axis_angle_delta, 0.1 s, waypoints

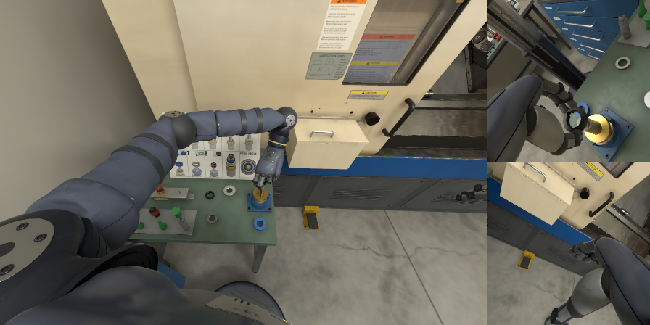R 423 -359 345, 0 0 -100, 98 17 0, 96, tips 15 -12 123, 21 106 124, 4 106 125, -13 107 122, -28 104 102. L 477 102 181, 0 0 -100, 100 -7 0, 32, tips 14 -21 124, 24 -68 126, 7 -67 125, -10 -43 56, -22 -42 51. Base. Head 22 50. Camera 121 29 700, 60 24 -77, 37 -93 0

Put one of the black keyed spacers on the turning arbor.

right position: 0.0 0.0 0.0; rotation: 0.30 -0.56 0.78 0.8; thumb: 0.0 0.0 0.0; ring: 0.0 0.0 0.0; little: 0.0 0.0 0.0
left position: 0.1 -0.1 -2.0; rotation: 0.03 -0.58 0.82 0.2; gripper: 1.8; thumb: 0.2 -1.8 -0.4; index: -0.1 1.0 -0.2; middle: 0.0 0.6 -0.2; ring: 0.0 0.0 0.0; little: 0.1 0.1 0.1
base: 0.0 0.0 0.0
head: 0.4 -0.1
